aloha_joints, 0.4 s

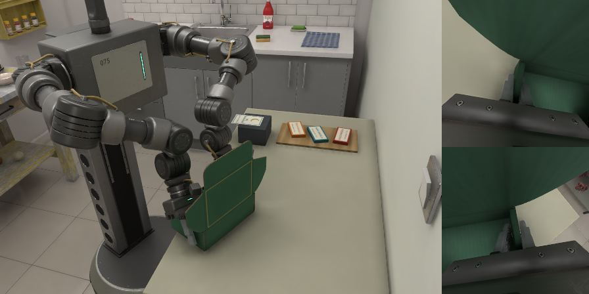R joints 96 17 -120 99 -71 -31 -6, 614 -208 34, 52 -22 -83, -7 -97 22, 20. L joints 94 -2 -116 82 -60 -25 -10, 629 -6 34, 53 -4 -85, -8 -100 0, 9. Torso joints 744. Base. Camera 1108 -656 734, -55 64 -53, 77 63 -5
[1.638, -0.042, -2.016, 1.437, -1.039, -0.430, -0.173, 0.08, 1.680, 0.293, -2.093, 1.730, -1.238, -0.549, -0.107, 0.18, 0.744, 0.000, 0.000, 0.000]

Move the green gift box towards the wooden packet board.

[1.652, -0.039, -2.007, 1.444, -1.049, -0.416, -0.175, 0.00, 1.691, 0.279, -2.091, 1.727, -1.270, -0.535, -0.090, 0.15, 0.745, 0.000, 0.000, 0.000]
